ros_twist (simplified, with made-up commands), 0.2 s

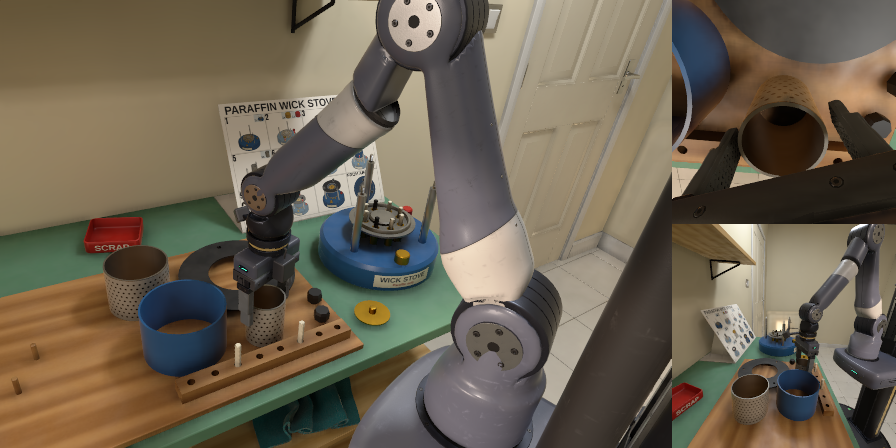R 427 54 80, 1 0 -100, 9 -100 0, 82. Base. Camera -44 524 650, 51 -69 -51, -77 -64 10

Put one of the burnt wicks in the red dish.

twist: {linear: {x: 0.003, y: -0.002, z: 0.082}, angular: {x: 0.00, y: 0.00, z: 0.00}}
gripper: {position: 0.082}
cmd_vel: {linear: {x: 0.000, y: 0.000}, angular: {z: 0.00}}
